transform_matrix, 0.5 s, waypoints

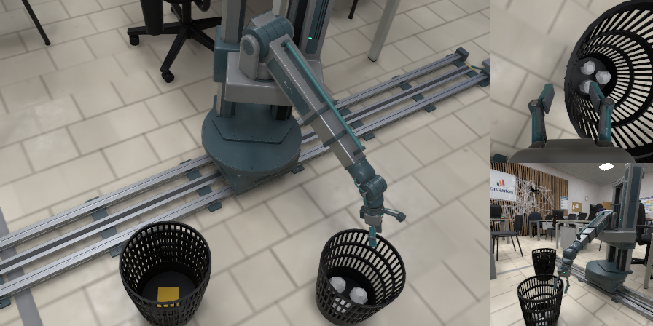R 522 444 298, 27 28 -92, 89 -44 13, 62. Base. Camera 1399 -143 1772, -62 6 -78, -2 100 9
matrix: 0.373 0.886 0.274 0.522 0.852 -0.444 0.278 0.444 0.368 0.130 -0.921 0.298; gripper: 0.062
base: 0.000 0.000 0.000

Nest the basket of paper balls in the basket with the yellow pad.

matrix: 0.373 0.887 0.273 0.522 0.852 -0.444 0.277 0.443 0.367 0.130 -0.921 0.274; gripper: 0.005
